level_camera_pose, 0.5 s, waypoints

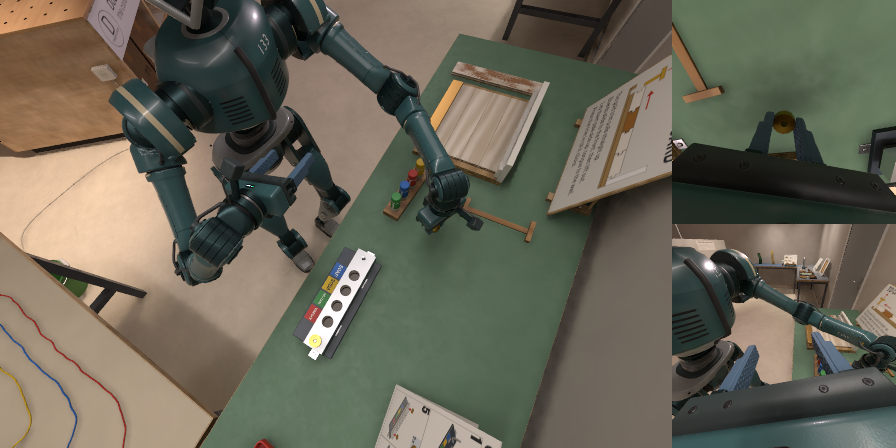R -147 453 351, 41 25 88, 90 -23 -36, 74. L 168 783 343, 1 100 1, -83 1 -55, 29. Base. Camera 1663, -12 90 42, 99 13 0
R463613338541525588590477464074 L542696336501600501417501445029 B500500500

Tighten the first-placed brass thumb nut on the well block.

R463633316533559574594484471042 L518686325500600501457501410016
